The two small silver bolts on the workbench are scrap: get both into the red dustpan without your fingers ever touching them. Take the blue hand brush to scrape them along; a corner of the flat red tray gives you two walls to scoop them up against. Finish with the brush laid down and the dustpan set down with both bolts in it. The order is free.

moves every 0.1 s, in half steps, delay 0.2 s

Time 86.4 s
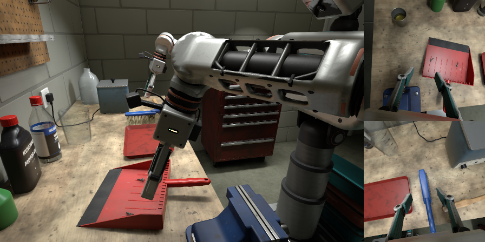C522 R454567520463593492478500598076e546538563 L485570345466594502504499600065e571509288

hold
hold
hold
hold
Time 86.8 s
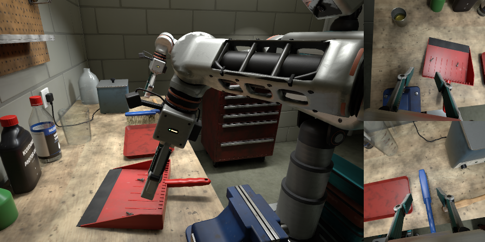C522 R454567520463593492478500598076e546538563 L484570345466594502504499600065e570509288

done
